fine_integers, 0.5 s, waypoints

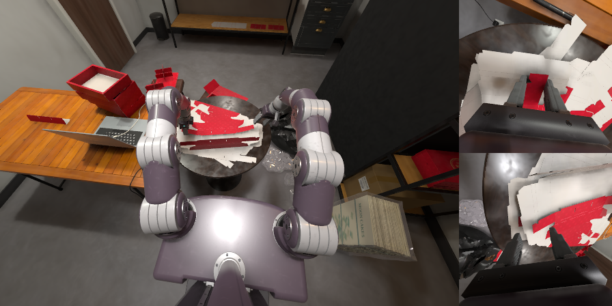R 620 -95 112, 10 40 -91, -25 90 36, 56. L 564 340 44, 3 18 -98, 99 15 6, 37. Camera 11 9 776, 50 6 -86, 12 -99 0
62013,-9494,11216,-3421,29085,5897,5600,56362,34031,4415,-19746,-23086,-2370,3703

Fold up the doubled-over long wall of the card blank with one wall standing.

62015,-9488,11208,-3423,29091,5896,5600,56756,34053,5160,-19523,-22619,-1173,3450
